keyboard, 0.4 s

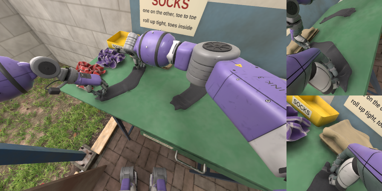R -27 401 504, 0 100 0, 28 0 96, 9, tips 16 39 121, 21 60 124, 4 65 124, -12 63 122. L -224 400 292, 0 100 1, -89 0 -45, 8, tips 17 -41 121, 21 -61 123, 4 -66 124, -12 -66 121. Base. Head 0 55. Camera 1235, 0 82 57, 100 0 0

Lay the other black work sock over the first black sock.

R> a1 s6 x9 thumb 0 3 0 index 0 -4 -1 middle 0 -2 0 ring 0 -3 0 L> d6 w3 x7 thumb 0 -3 -1 index 0 4 -1 middle 0 4 0 ring 0 4 0
